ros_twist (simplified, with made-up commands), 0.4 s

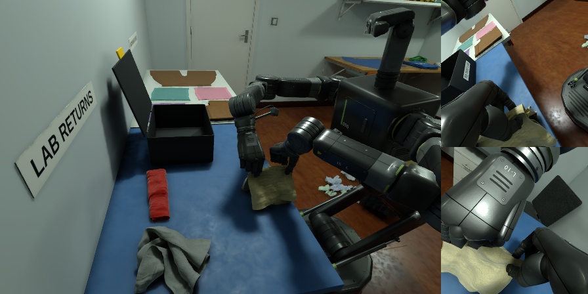R 525 111 113, -10 -1 -99, 1 100 -1, 0, tips 15 39 124, 16 55 124, 7 45 63, -10 43 56, -22 42 51. L 416 112 115, -10 2 -99, 0 100 2, 0, tips 16 -39 123, 16 -56 124, 6 -45 63, -10 -43 56, -22 -41 51. Base. Camera 772 659 577, -19 -82 -53, -98 19 5

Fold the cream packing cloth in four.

right_twist: {linear: {x: 0.012, y: -0.021, z: 0.069}, angular: {x: 0.00, y: 0.00, z: 0.00}}
right_gripper: {position: 0.000}
right_thumb: {thumb_x: 0.000, thumb_y: 0.000, thumb_z: 0.000}
right_index: {index_x: 0.000, index_y: 0.000, index_z: 0.000}
right_middle: {middle_x: 0.000, middle_y: 0.000, middle_z: 0.000}
right_ring: {ring_x: 0.000, ring_y: 0.000, ring_z: 0.000}
right_little: {little_x: 0.000, little_y: 0.000, little_z: 0.000}
left_twist: {linear: {x: 0.011, y: -0.022, z: 0.067}, angular: {x: 0.00, y: 0.00, z: 0.00}}
left_gripper: {position: 0.000}
left_thumb: {thumb_x: 0.000, thumb_y: 0.000, thumb_z: 0.000}
left_index: {index_x: 0.000, index_y: 0.000, index_z: 0.000}
left_middle: {middle_x: 0.000, middle_y: 0.000, middle_z: 0.000}
left_ring: {ring_x: 0.000, ring_y: 0.000, ring_z: 0.000}
left_little: {little_x: 0.000, little_y: 0.000, little_z: 0.000}
cmd_vel: {linear: {x: 0.000, y: 0.000}, angular: {z: 0.000}}
